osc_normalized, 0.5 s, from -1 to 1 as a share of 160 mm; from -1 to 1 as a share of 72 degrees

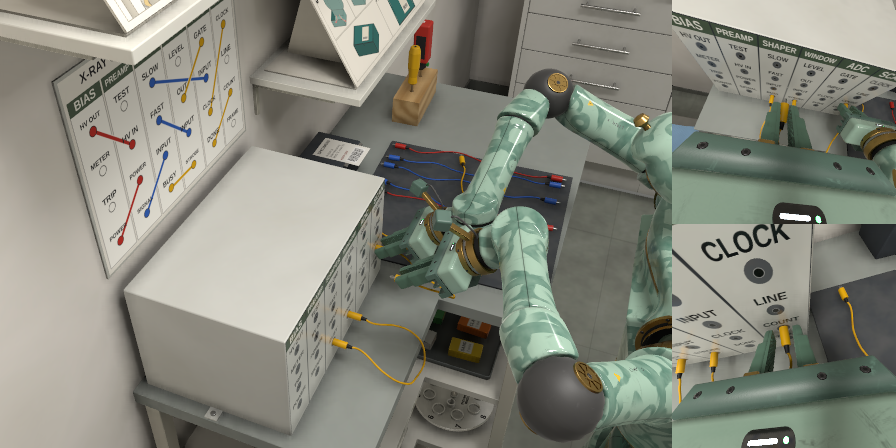R 627 4 938, 78 0 -63, -1 -100 0, 25. L 530 195 1068, 77 1 -64, 0 -100 -1, 12. Base. Camera 313 1017 1891, 29 -71 -65, -92 -38 0

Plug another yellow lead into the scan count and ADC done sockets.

[-0.019, -0.001, 0.019, 0.000, 0.000, 0.000, 0.53, 0.000, 0.000, 0.000, 0.000, 0.000, 0.000, 1.00, 0.000, 0.000, 0.000]
